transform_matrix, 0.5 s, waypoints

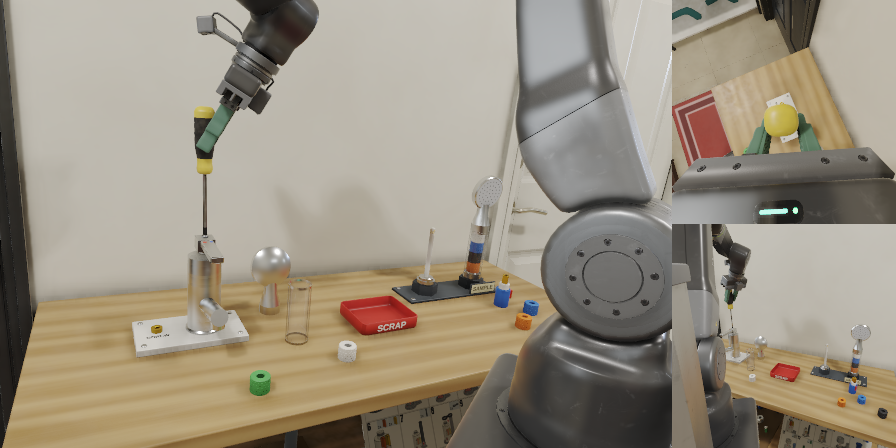R 638 -46 325, 38 31 -87, 62 -78 -1, 31. Base. Camera 91 495 415, 48 -84 -26, -85 -51 8
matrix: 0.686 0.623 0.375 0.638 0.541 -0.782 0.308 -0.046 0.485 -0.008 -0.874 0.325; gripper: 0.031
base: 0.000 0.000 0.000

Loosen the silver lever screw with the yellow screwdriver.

matrix: 0.399 0.889 0.225 0.639 0.778 -0.458 0.430 -0.048 0.486 0.003 -0.874 0.323; gripper: 0.023
